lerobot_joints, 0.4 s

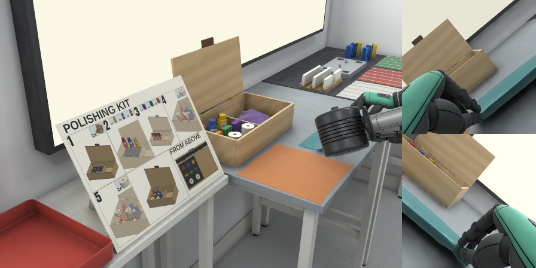R joints 13 88 -52 137 -40 -42 110, 426 -231 845, 54 12 -83, 81 19 55, 0, tips 13 37 125, 23 50 126, 5 51 126, -10 43 56, -22 42 51. L joints 76 29 -112 125 -16 -87 103, 426 -30 845, 54 -12 -83, -81 18 -55, 0, tips 15 -39 125, 24 -48 125, 3 -45 124, -11 -43 56, -22 -42 51. Torso joints 234. Base. Camera 36 1218 1439, 53 -74 -42, -81 -58 0
{"right_j1.pos": 13.4, "right_j2.pos": 88.3, "right_j3.pos": -52.0, "right_j4.pos": 136.9, "right_j5.pos": -40.3, "right_j6.pos": -42.0, "right_j7.pos": 110.4, "right_grip.pos": 0, "right_thumb_x.pos": 13.5, "right_thumb_y.pos": 36.5, "right_thumb_z.pos": 125.0, "right_index_x.pos": 23.2, "right_index_y.pos": 50.4, "right_index_z.pos": 125.7, "right_middle_x.pos": 4.9, "right_middle_y.pos": 50.8, "right_middle_z.pos": 125.9, "right_ring_x.pos": -10.1, "right_ring_y.pos": 43.4, "right_ring_z.pos": 55.6, "right_little_x.pos": -21.7, "right_little_y.pos": 41.7, "right_little_z.pos": 50.6, "left_j1.pos": 76.3, "left_j2.pos": 28.8, "left_j3.pos": -112.1, "left_j4.pos": 125.3, "left_j5.pos": -15.7, "left_j6.pos": -87.3, "left_j7.pos": 103.2, "left_grip.pos": 0, "left_thumb_x.pos": 14.7, "left_thumb_y.pos": -38.7, "left_thumb_z.pos": 125.0, "left_index_x.pos": 24.5, "left_index_y.pos": -48.2, "left_index_z.pos": 125.1, "left_middle_x.pos": 2.7, "left_middle_y.pos": -45.4, "left_middle_z.pos": 124.4, "left_ring_x.pos": -10.5, "left_ring_y.pos": -42.8, "left_ring_z.pos": 55.9, "left_little_x.pos": -22.2, "left_little_y.pos": -42.1, "left_little_z.pos": 50.9, "t1.pos": 234.4, "forward.pos": 0.0, "left.pos": 0.0, "turn_left.pos": 0.0}

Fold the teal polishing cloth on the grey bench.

{"right_j1.pos": 10.0, "right_j2.pos": 86.6, "right_j3.pos": -54.6, "right_j4.pos": 135.0, "right_j5.pos": -51.9, "right_j6.pos": -45.0, "right_j7.pos": 117.0, "right_grip.pos": 0, "right_thumb_x.pos": 16.7, "right_thumb_y.pos": 56.7, "right_thumb_z.pos": 118.0, "right_index_x.pos": 20.6, "right_index_y.pos": 40.0, "right_index_z.pos": 121.6, "right_middle_x.pos": 5.0, "right_middle_y.pos": 41.5, "right_middle_z.pos": 120.9, "right_ring_x.pos": -10.2, "right_ring_y.pos": 43.7, "right_ring_z.pos": 55.4, "right_little_x.pos": -21.3, "right_little_y.pos": 41.7, "right_little_z.pos": 50.5, "left_j1.pos": 72.9, "left_j2.pos": 27.5, "left_j3.pos": -115.2, "left_j4.pos": 123.7, "left_j5.pos": -22.8, "left_j6.pos": -89.6, "left_j7.pos": 105.5, "left_grip.pos": 0, "left_thumb_x.pos": 16.6, "left_thumb_y.pos": -59.5, "left_thumb_z.pos": 116.8, "left_index_x.pos": 20.9, "left_index_y.pos": -38.5, "left_index_z.pos": 120.5, "left_middle_x.pos": 4.7, "left_middle_y.pos": -38.4, "left_middle_z.pos": 120.4, "left_ring_x.pos": -10.2, "left_ring_y.pos": -42.6, "left_ring_z.pos": 56.0, "left_little_x.pos": -21.8, "left_little_y.pos": -42.2, "left_little_z.pos": 50.9, "t1.pos": 234.4, "forward.pos": 0.0, "left.pos": 0.1, "turn_left.pos": 0.0}
